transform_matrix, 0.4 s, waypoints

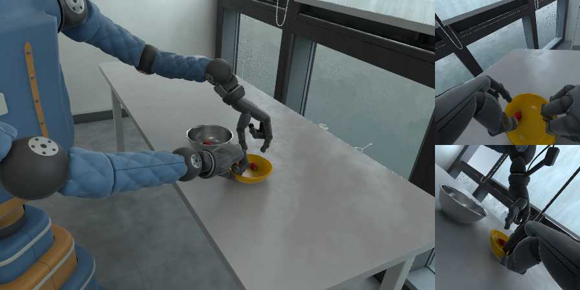R 525 281 33, 22 47 -86, 35 78 52, 0, tips 17 37 123, 24 53 125, 6 52 124, -13 40 64. L 553 366 75, 9 -24 -97, -94 -34 0, 19, tips 17 -22 124, 26 -71 125, 6 -44 75, -13 -40 67. Camera 714 -477 538, -26 84 -48, 95 32 5
right matrix: -0.911 0.351 0.217 0.525 0.413 0.782 0.467 0.281 -0.006 0.515 -0.857 0.033; gripper: 0.000; thumb: 0.017 0.037 0.123; index: 0.024 0.053 0.125; middle: 0.006 0.052 0.124; ring: -0.013 0.040 0.064
left matrix: 0.330 -0.940 0.089 0.553 -0.908 -0.342 -0.242 0.366 0.258 -0.001 -0.966 0.075; gripper: 0.019; thumb: 0.017 -0.022 0.124; index: 0.026 -0.071 0.125; middle: 0.006 -0.044 0.075; ring: -0.013 -0.040 0.067

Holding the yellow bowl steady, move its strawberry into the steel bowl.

right matrix: -0.911 0.351 0.217 0.525 0.413 0.781 0.468 0.281 -0.005 0.516 -0.857 0.034; thumb: 0.018 0.048 0.120; index: 0.024 0.047 0.123; middle: 0.006 0.046 0.122; ring: -0.013 0.040 0.060
left matrix: 0.330 -0.940 0.089 0.556 -0.908 -0.342 -0.242 0.366 0.258 -0.001 -0.966 0.061; ring: -0.013 -0.041 0.067
